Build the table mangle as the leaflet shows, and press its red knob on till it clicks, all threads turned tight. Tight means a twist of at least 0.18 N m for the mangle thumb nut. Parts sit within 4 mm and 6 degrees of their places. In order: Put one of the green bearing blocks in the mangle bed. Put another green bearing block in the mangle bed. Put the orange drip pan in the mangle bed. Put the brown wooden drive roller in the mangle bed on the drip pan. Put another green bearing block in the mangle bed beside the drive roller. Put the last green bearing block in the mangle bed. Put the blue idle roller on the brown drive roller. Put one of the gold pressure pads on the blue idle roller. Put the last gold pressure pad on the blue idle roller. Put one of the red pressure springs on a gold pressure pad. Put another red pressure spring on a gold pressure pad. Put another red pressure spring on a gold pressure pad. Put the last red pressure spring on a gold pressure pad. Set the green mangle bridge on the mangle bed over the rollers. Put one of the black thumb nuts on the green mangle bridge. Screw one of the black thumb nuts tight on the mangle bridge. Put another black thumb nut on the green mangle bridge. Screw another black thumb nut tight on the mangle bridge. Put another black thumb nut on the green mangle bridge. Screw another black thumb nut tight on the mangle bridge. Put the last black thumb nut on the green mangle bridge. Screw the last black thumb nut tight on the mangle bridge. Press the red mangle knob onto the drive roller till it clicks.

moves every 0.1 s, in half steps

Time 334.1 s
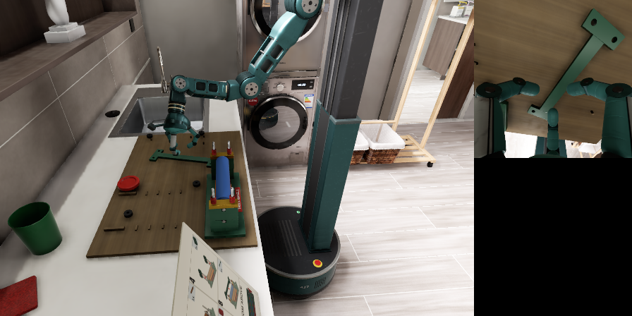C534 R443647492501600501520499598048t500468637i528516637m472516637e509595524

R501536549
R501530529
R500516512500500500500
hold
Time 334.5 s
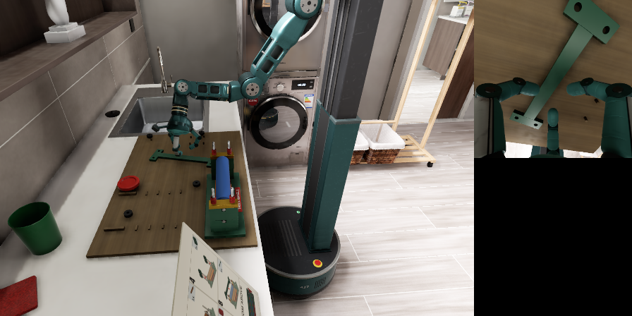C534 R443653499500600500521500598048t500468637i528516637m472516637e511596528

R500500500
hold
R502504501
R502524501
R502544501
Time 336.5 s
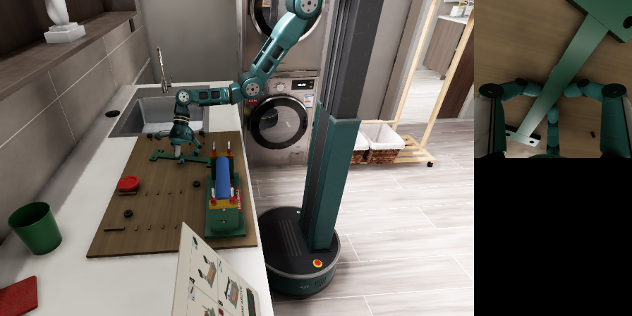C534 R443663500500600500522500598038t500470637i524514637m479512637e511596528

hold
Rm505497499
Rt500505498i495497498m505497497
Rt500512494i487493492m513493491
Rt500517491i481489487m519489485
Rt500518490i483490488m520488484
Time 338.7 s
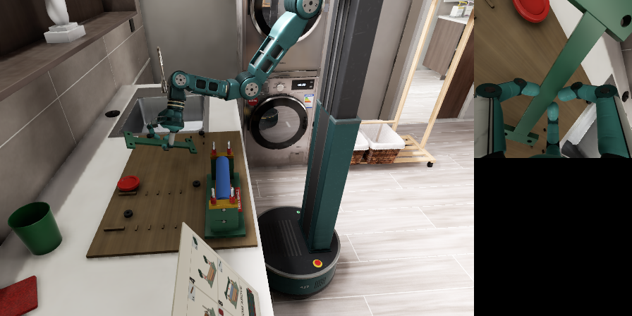C534 R424635488446584507458467584027t500469637i515509634m485509635e509593521

R468436436525434541500i493491493m511488489
R475438429526432539500i493491493m511487489
R481436423526432539500i493491493m511487489
R492440420526432539500i494491493m510487489
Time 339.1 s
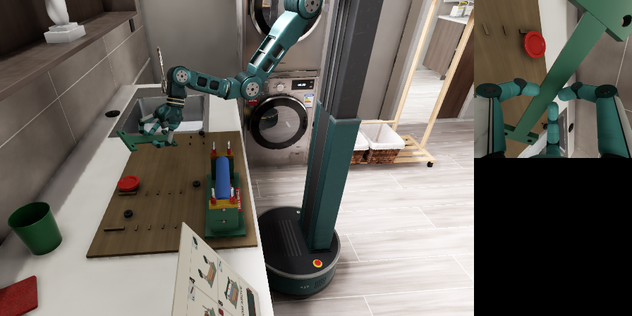C534 R418621472425565488438438548027t500469637i515509634m485508635e508591514

R501442417527430537500t500521487i494491493m510487489
R510442415528430535500i494490494m510487489
R521446415528430535500i494490494m510487490
R531452414529430534500i495490494m510487490
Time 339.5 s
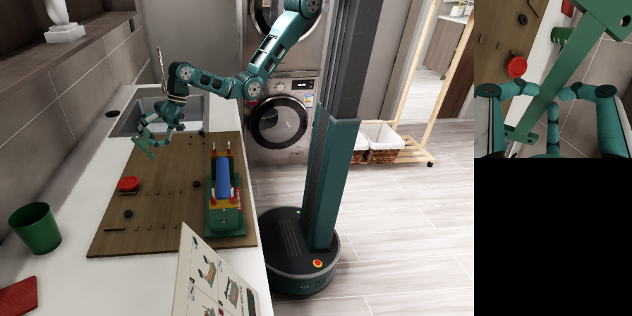C534 R421609453423550460445417501027t500469637i515509634m485508635e508589508

R540458414531430533500i495490494m509487490
R546460416531430533500t500521486i495490494m509487489
R554468423531430530500i495490494m509486489
R561472427534430530500i496490494m509486489
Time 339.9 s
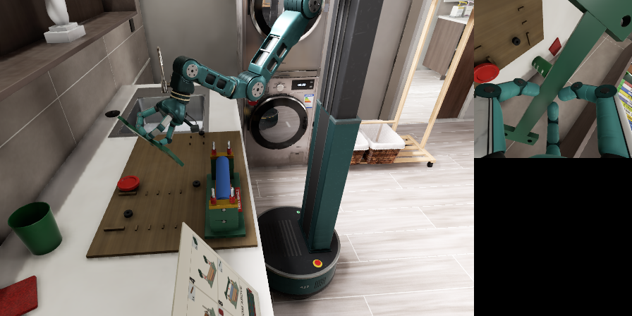C534 R431602435440546435476412460027t500469637i515509634m485508635e510587502

R567480435535430528500i496490495m508486490
R573484441536430526500i496490495m508486490
R575490449536432526500i496490495m508486490
R577494458537430527500i497490494m508486490
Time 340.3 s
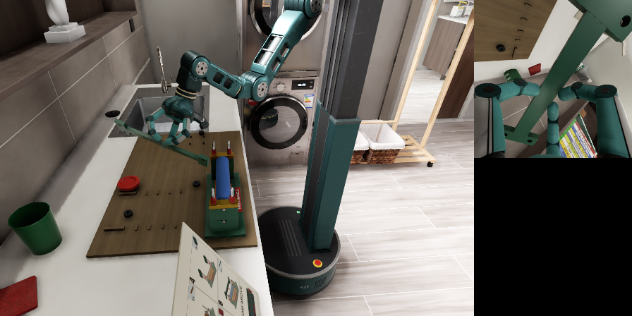C534 R448599422467556424521426436027t500469637i515509634m485508635e512585495

R578500468539430524500i497490494m508486490
R578502475540432522500i497490495m507486490
R577506485542432523500i497490495m507485490
R573508495542432523500i498490495m507485490
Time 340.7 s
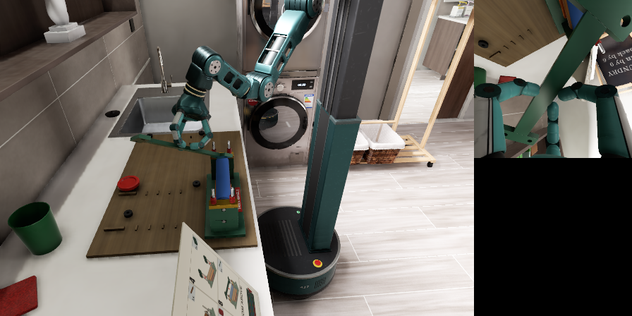C534 R465601418493575434564453440027t500469637i515509634m485508635e516584489

R570508505543434521500i498489495m507486490
R567510510546434521500i498489495m507486490
R561512518549434520500i498489496m507486491
R557514525548434517500i498489496m507486491
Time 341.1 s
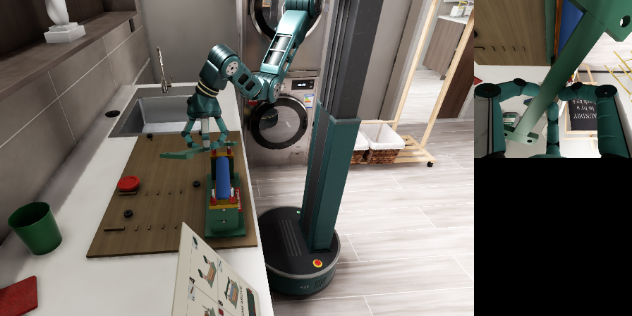C534 R479604421506593463593481467027t500469637i515509634m485508635e522583484

R550516530549438516500i499489496m507486491
R541524532547444515500i499488495m507486491
R534536530538456511500i499488495m507486491
R526546527526468507500i499488495m507486491
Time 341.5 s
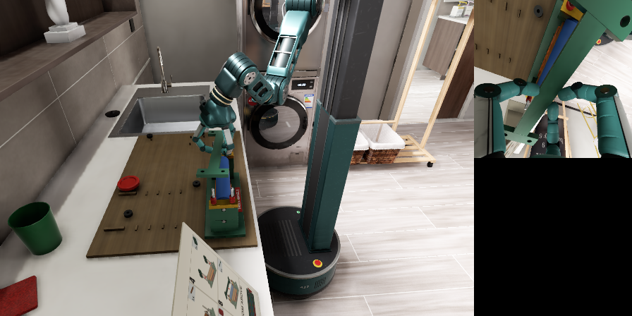C534 R487611428505600495600495501027t500469637i515509634m485508635e528584482

R515546518515482502500t500522486i499488496m507486491
R505538508i499488496m507486491
R501520503i499488495m507486491
Ri499488495m507486491
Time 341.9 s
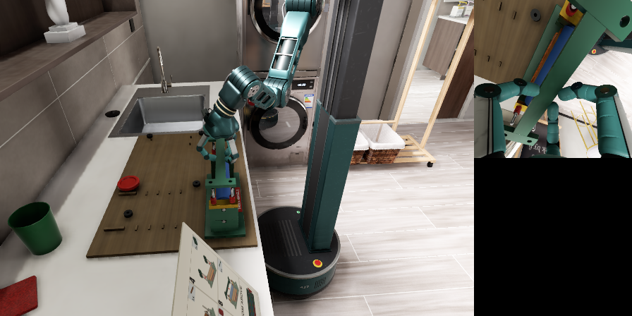C534 R488618430505600500600495506027t500469637i515509634m485508635e530587484

R500496500499500502500i499488495m507486491
Ri499488495m507486491
Ri499488495m507486491
R502500501502498501500t500522485i499488495m507486491
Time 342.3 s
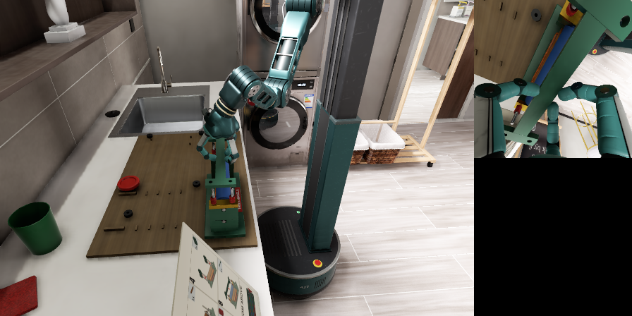C534 R488617430504600500600496506027t500469637i515509634m485508635e531588485

R504502500504498500500i499488495m507486491
R504504500i499488495m507486491
R502506501502500501500i499488495m507486491
R501508503i499488495m507486491
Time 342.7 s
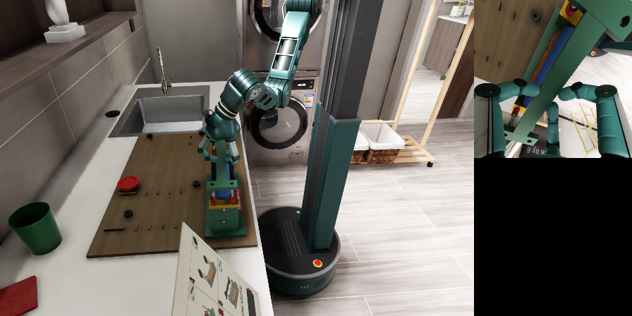C534 R489619430504600502600496507027t500469636i515509634m485508635e531588484

R502508501i499488495m507486491
R500508500i499488495m507486491
R500510500i499488495m507486491
R499514502i499488495m507486491
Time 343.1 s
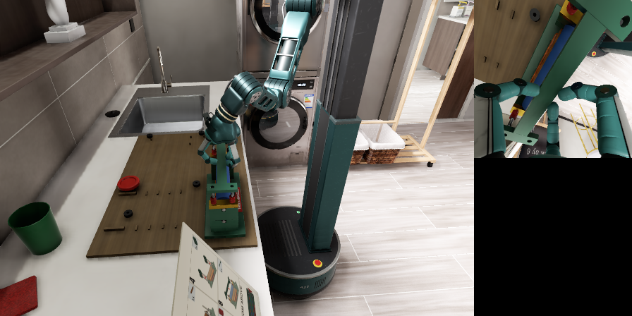C534 R489621430503600502600496507027t500469636i515509634m485508635e532588485

R499522502i499488495m507486491
R500526500i499488495m507486491
R502526501i499488495m507486491
R502516501i499488496m507486491
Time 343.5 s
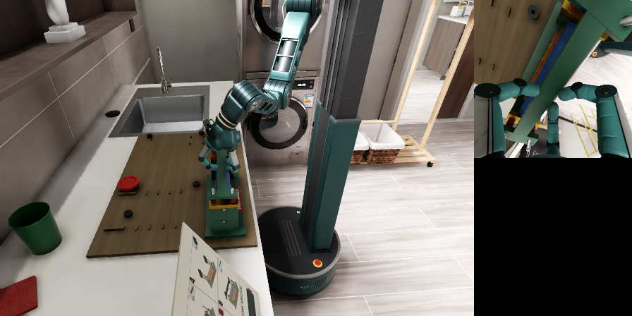C534 R489627430504600502600496507027t500469636i515509634m485508635e532589486

Ri499488496m507486491
R500498500i499488496m507486492
Ri499488496m507486492
R500500500t500517489i497495497m507493494
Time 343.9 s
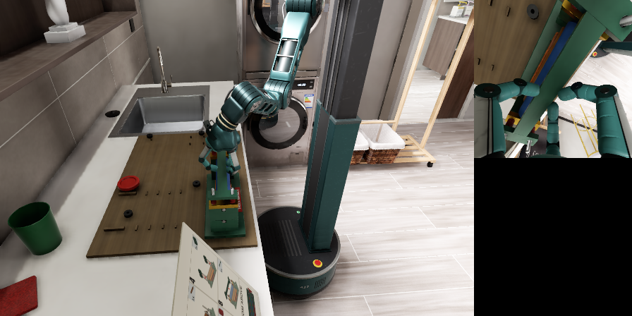C534 R489627430503600502600496507027t500469637i515509634m485508635e532590487

Rt500506497i500497499m502496498
Rt500499501i501500500m499500500
Rt500499502i501501500m499501500
Rt500499503i502501500m498501500
Rt500499503i503502500m498501500
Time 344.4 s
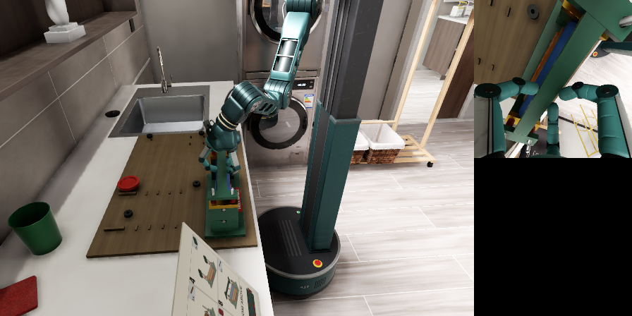C534 R489627430503600502600497507031t500466639i517510634m484509635e532590487

Rt500497506i504502500m496502500
Rm496502500
Rt500500502i504502501m496502500
Rt500502498i507504502m492504501
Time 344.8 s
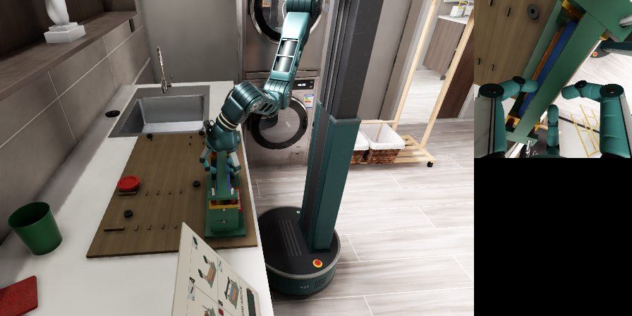C534 R489627430503600502600497507039t500464644i521512635m479512635e532590487

Rt500501497i507504502m492505501
Rt500501496
R500498500
R500486500t500501497
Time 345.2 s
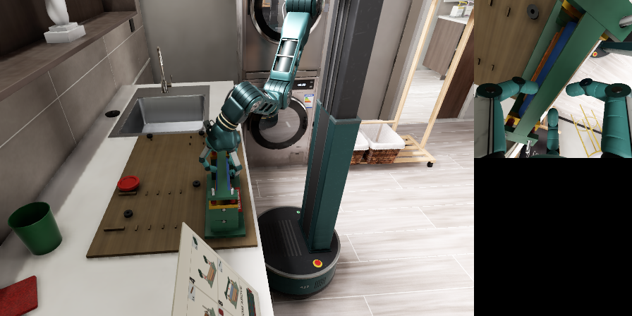C534 R489627430503600502600497507048t500466640i527516636m472516636e532590487

R500472500t500501498
R502462501
R502460501t500501498
R500474500
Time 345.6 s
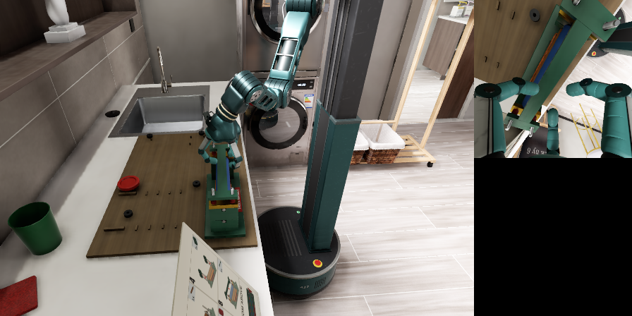C534 R489619430503600502600497507047t500467637i527516636m472516637e532588485

hold
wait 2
Ri501501500
Rt500494506i506504506m495503506
Rt500482513i520511515m481511515
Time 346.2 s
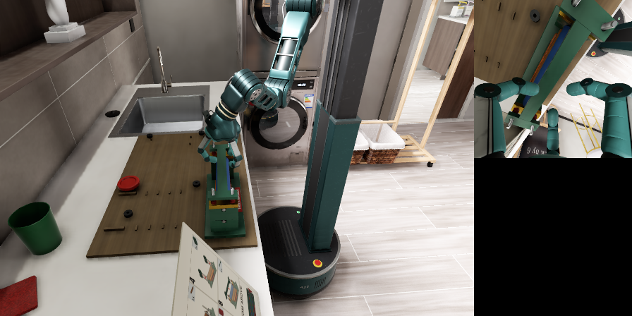C534 R489619430503600502600497507051t500466638i529517638m471517638e531588484

Rt500464516i530517516m470517516
Rt500458509i534519509m467519509
Ri526515501m474515501
Rt500485499i515509499
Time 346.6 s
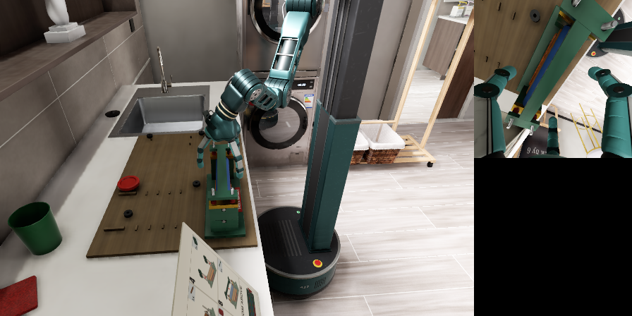C534 R489619430503600502600497507138t500421654i566538654m434538654e531588484

hold
hold
hold
R495488497499500502500t500506500i497499500m503498500
